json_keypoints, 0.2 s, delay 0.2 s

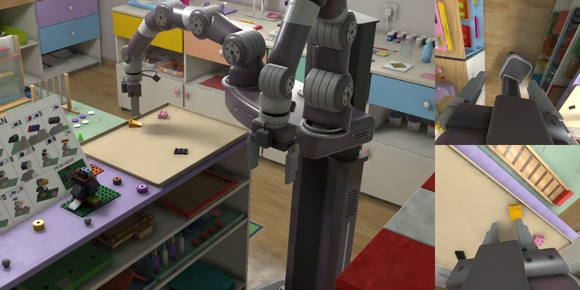R 202 -686 839, 0 2 -100, -38 -92 -2, 40. L 301 280 1076, 0 0 -100, 30 -95 0, 94. Base. Camera 1082 1265 1777, -48 -75 -45, -85 53 1
{"right": {"points": [201.8, -688.2, 958.6, 213.4, -658.3, 839.1, 190.4, -714.1, 838.1]}, "left": {"points": [301.2, 279.6, 1195.5, 318.1, 225.4, 1075.4, 283.9, 334.1, 1075.6]}, "base": [0.0, 0.0, 0.000]}

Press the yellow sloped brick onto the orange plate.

{"right": {"points": [185.8, -706.1, 930.4, 197.9, -677.5, 810.6, 173.4, -732.6, 810.2]}, "left": {"points": [301.2, 279.5, 1195.5, 318.1, 225.3, 1075.4, 283.8, 334.1, 1075.6]}}
